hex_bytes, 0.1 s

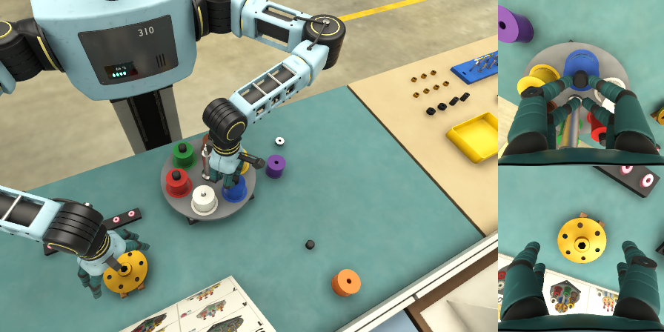R -249 696 167, 0 100 0, 62 0 78, 112, tips 18 -66 131, 19 66 131, -19 66 131, -19 -66 131. L -8 663 385, 3 100 2, -40 3 -92, 17, tips 19 16 131, 19 -18 131, -19 -8 128, -19 9 128. Base. Camera 783, 6 84 53, 100 -7 0

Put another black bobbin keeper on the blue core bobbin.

80080080080080080000A800800800800800800800800800800800800800800800800800800FB08008108057FA7E9806800800800800800800800800800
